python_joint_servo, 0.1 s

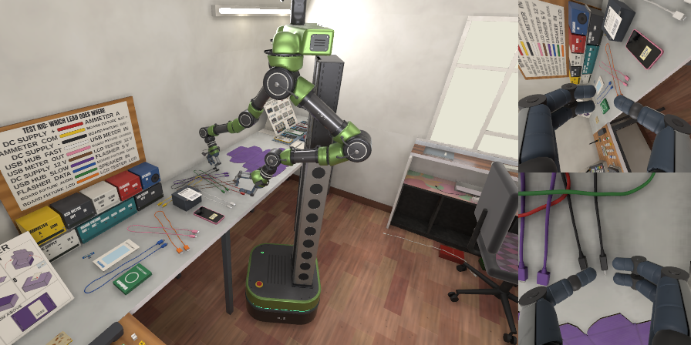R joints 19 25 46 13 -105 23, 510 -352 829, 3 -5 -100, 74 -67 6, 20, tips 0 -19 129, 12 18 131, -12 18 131. L joints -15 -61 138 -7 -55 18, 261 216 1038, 89 0 -45, -45 0 -89, 23, tips 0 21 129, 12 -19 130, -12 -19 130. Torso joints 787. Base. Camera 85 1298 1757, 6 -86 -50, -100 -8 2
right.servo_j([0.337, 0.434, 0.802, 0.229, -1.832, 0.401])
right.gripper.move(0.020)
right.move_thumb(0.000, -0.019, 0.129)
right.move_index(0.012, 0.018, 0.131)
right.move_middle(-0.012, 0.018, 0.131)
left.servo_j([-0.265, -1.072, 2.417, -0.123, -0.958, 0.316])
left.gripper.move(0.023)
left.move_thumb(0.000, 0.021, 0.129)
left.move_index(0.012, -0.019, 0.130)
left.move_middle(-0.012, -0.019, 0.130)
torso.move(0.787)
base.move(0.000, 0.000, 0.000)

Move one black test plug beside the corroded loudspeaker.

right.servo_j([0.333, 0.495, 0.624, 0.210, -1.708, 0.355])
right.gripper.move(0.021)
left.servo_j([-0.268, -1.072, 2.417, -0.124, -0.958, 0.319])
left.move_index(0.012, -0.020, 0.130)
left.move_middle(-0.012, -0.020, 0.130)
